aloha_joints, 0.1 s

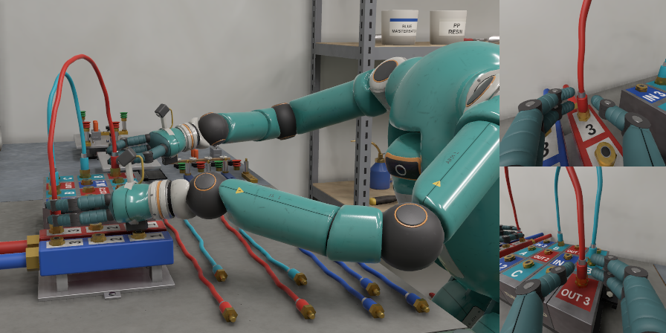R joints 69 59 -44 102 12 -27 146, 706 -123 127, 87 47 -15, 48 -87 6, 23, tips 0 -20 146, 12 19 146, -12 19 146. L joints 66 49 -32 84 9 -26 134, 785 213 110, 96 -25 -12, -27 -96 -12, 23, tips 0 21 145, 12 -19 147, -12 -19 147. Torso joints 403. Base. Camera 661 1282 395, -15 -97 -20, -99 16 0
[1.153, 0.861, -0.561, 1.467, 0.155, -0.445, 2.337, 0.18, 0.000, 0.021, 0.145, 0.012, -0.019, 0.147, -0.012, -0.019, 0.147, 1.211, 1.025, -0.775, 1.781, 0.203, -0.478, 2.555, 0.18, 0.000, -0.020, 0.146, 0.012, 0.019, 0.146, -0.012, 0.019, 0.146, 0.403, 0.000, 0.000, 0.000]

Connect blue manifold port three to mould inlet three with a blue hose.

[1.143, 0.909, -0.574, 1.535, 0.208, -0.499, 2.335, 0.19, 0.000, 0.021, 0.145, 0.012, -0.020, 0.147, -0.012, -0.019, 0.147, 1.216, 1.073, -0.788, 1.831, 0.252, -0.508, 2.553, 0.18, 0.000, -0.020, 0.146, 0.012, 0.020, 0.146, -0.012, 0.020, 0.147, 0.403, 0.000, 0.000, 0.000]
